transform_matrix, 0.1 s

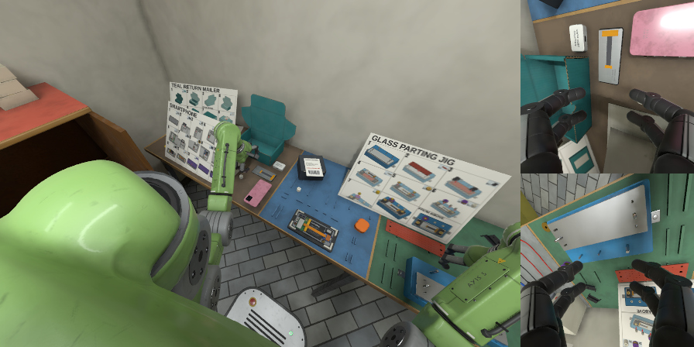R 502 -394 140, 20 -27 -94, 29 93 -21, 69, tips 18 -42 144, 18 43 145, -18 42 145, -18 -42 145. L 555 402 99, 44 0 -90, -90 0 -44, 59, tips 18 37 138, 18 -37 138, -18 -38 138, -18 38 138. Base. Camera 98 43 691, 54 35 -76, 54 -84 0
right matrix: -0.936 0.290 0.202 0.502 0.230 0.934 -0.274 -0.394 -0.268 -0.210 -0.940 0.140; gripper: 0.069; thumb: 0.018 -0.042 0.144; index: 0.018 0.043 0.145; middle: -0.018 0.042 0.145; ring: -0.018 -0.042 0.145
left matrix: 0.002 -0.900 0.435 0.555 -1.000 -0.002 -0.001 0.402 0.001 -0.435 -0.900 0.099; gripper: 0.059; thumb: 0.018 0.037 0.138; index: 0.018 -0.037 0.138; middle: -0.018 -0.038 0.138; ring: -0.018 0.038 0.138
base: 0.000 0.000 0.000

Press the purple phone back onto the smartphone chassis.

right matrix: -0.830 0.509 0.230 0.510 0.449 0.853 -0.266 -0.451 -0.331 -0.118 -0.936 0.144; gripper: 0.068
left matrix: 0.002 -0.900 0.435 0.555 -1.000 -0.002 0.000 0.402 0.001 -0.435 -0.900 0.099; thumb: 0.018 0.038 0.137; index: 0.018 -0.038 0.138; ring: -0.018 0.037 0.138
